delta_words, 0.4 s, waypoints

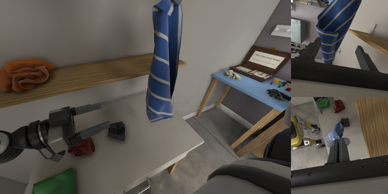R 70 -22 324, -51 86 -9, -36 -12 92, 2. L -141 255 213, 83 14 55, -55 0 83, 82. Base. Head -26 40. Camera 1357, 0 65 76, 100 0 0

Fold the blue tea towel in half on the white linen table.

R right 0 close 2 L right 0
